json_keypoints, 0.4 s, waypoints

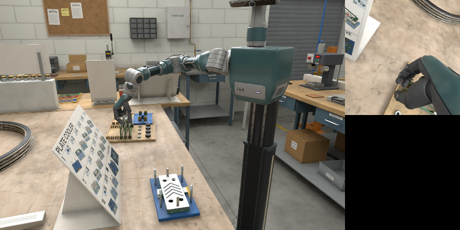R 368 -487 128, -14 24 -96, 74 -62 -27, 12, tips 15 33 124, 24 60 126, 7 61 125, -10 40 66, -21 39 59. Base. Camera 1009 479 545, -67 -67 -32, -71 71 0
{"arm": {"points": [385.2, -516.0, 243.0, 355.8, -476.7, 132.2, 379.9, -496.7, 123.5], "thumb": [15.1, 33.2, 124.3], "index": [23.5, 60.5, 125.6], "middle": [6.9, 60.9, 125.2], "ring": [-10.0, 40.1, 66.1], "little": [-21.0, 38.7, 59.2]}, "base": [0.0, 0.0, 0.000]}

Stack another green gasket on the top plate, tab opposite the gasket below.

{"arm": {"points": [283.8, -634.4, 239.1, 291.5, -615.8, 119.7, 315.1, -637.9, 122.2], "thumb": [15.1, 33.0, 124.4], "middle": [6.9, 61.0, 125.1], "ring": [-10.1, 40.3, 65.8], "little": [-21.5, 38.7, 59.6]}}
